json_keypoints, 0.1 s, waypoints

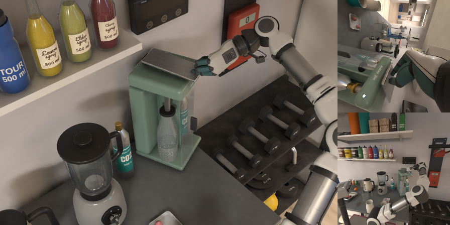R 794 -345 1298, 80 35 -50, -40 92 1, 2, tips 15 32 124, 16 55 126, 6 43 69, -10 40 61. Camera 80 324 2054, 57 -44 -69, -63 -77 -2
{"arm": {"points": [698.5, -387.0, 1357.3, 798.4, -355.3, 1297.8, 789.4, -334.7, 1297.9], "thumb": [14.6, 31.7, 124.3], "index": [16.3, 55.0, 126.1], "middle": [6.2, 43.4, 69.2], "ring": [-10.1, 40.5, 61.0]}}

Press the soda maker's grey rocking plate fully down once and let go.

{"arm": {"points": [684.7, -388.3, 1387.9, 789.9, -369.6, 1327.8, 769.6, -323.3, 1327.9], "thumb": [14.6, 17.5, 124.2], "index": [14.8, 83.3, 123.9], "middle": [6.2, 43.1, 73.0], "ring": [-10.1, 40.1, 65.8]}}
